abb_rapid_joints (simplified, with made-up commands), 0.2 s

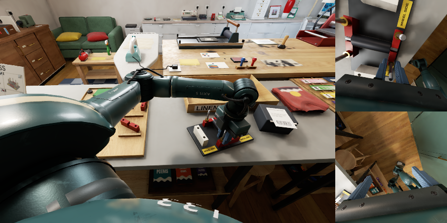R joints 128 83 -103 122 -72 109 -80, 319 -362 1094, -2 0 -100, -85 -53 1, 110. L joints 74 30 -79 93 -104 94 32, 475 114 899, -1 1 -100, -49 -87 0, 22. Torso joints 395. Base. Head 41 42. Camera 92 55 1330, 56 49 -67, 66 -75 0
T_ROB_R: MoveAbsJ [127.8,83.1,-102.7,122.3,-72.0,109.2,-80.1], v10, fine, tool0;
T_ROB_R: g_MoveTo 110.0;
T_ROB_L: MoveAbsJ [73.6,29.9,-79.1,93.5,-103.9,94.1,32.3], v10, fine, tool0;
T_ROB_L: g_MoveTo 22.4;
Set_torso [395.1];
Set_base [0.0,0.0,0.0];
Set_head [41.3,42.1];

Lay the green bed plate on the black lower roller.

T_ROB_R: MoveAbsJ [127.8,83.2,-102.7,122.4,-72.0,109.2,-80.1], v10, fine, tool0;
T_ROB_L: MoveAbsJ [75.3,30.0,-78.1,94.2,-102.2,96.0,32.7], v100, fine, tool0;
T_ROB_L: g_MoveTo 29.4;
Set_base [0.0,-0.2,0.0];
